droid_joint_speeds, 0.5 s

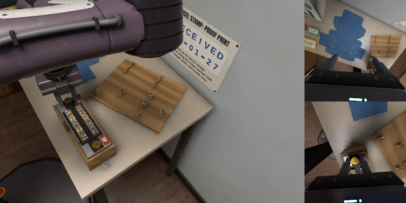R joints 90 25 -114 123 -70 -13 117, 311 -70 93, 0 0 -100, 93 -37 0, 31. L joints 134 13 -133 72 -77 49 143, 571 154 396, 0 0 -100, 9 -100 0, 110. Torso joints 784. Base. Camera 145 -501 635, 51 34 -79, 64 -76 8

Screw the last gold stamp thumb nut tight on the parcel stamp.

[0.14, -0.07, -0.17, 0.00, 0.18, 0.06, -2.03, 0.72, -0.01, 0.01, 0.01, 0.01, 0.01, -0.02, 0.02, 0.00, 0.007, 0.000, 0.000, 0.000]
